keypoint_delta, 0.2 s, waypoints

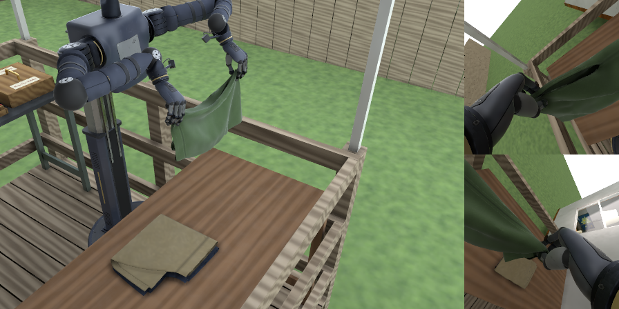R -195 783 1268, -16 96 -21, 88 4 -48, 0, tips 19 53 119, 23 64 127, 4 48 123, -12 49 122, -27 51 109. L 22 774 1606, -4 100 4, -84 -5 54, 0, tips 17 -44 122, 21 -59 126, 4 -56 124, -13 -52 122, -28 -54 109. Base. Camera 1224, 1 59 81, 100 -2 0

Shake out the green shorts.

R498497500500500501500500501t502526482i496468486m501496497r500500500l500500500 L498503502500501497500501497t504466478i498526488m501510495r500500500l500500500 B500500500
